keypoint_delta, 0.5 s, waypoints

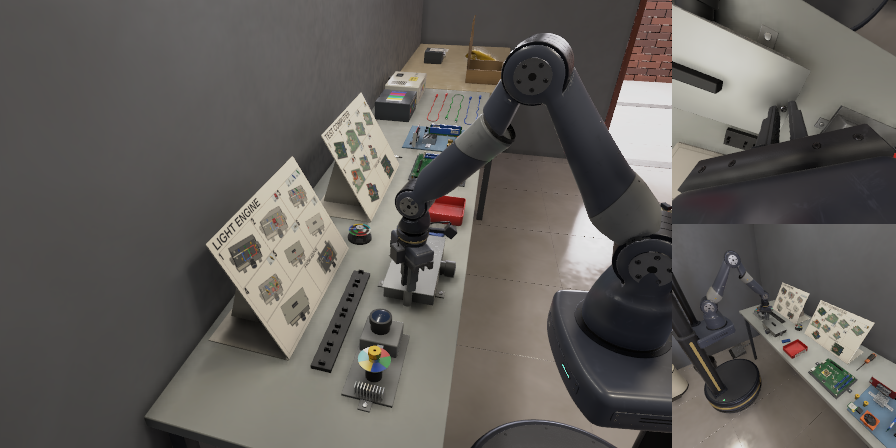R 154 708 868, 0 100 0, 39 0 -92, 15. Base. Camera 771, -1 53 85, 100 2 0

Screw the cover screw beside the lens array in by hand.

R500500500480499471522499529 B500500500
